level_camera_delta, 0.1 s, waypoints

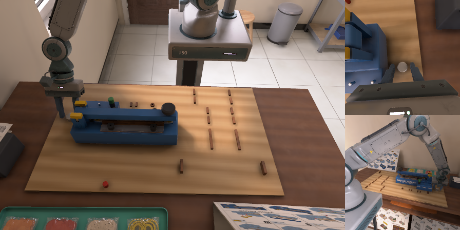R -341 614 497, -1 91 -42, -100 0 2, 42. Base. Camera 646, 2 77 63, 100 -3 0

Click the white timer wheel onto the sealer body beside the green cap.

R500502500500500500500 B500500500
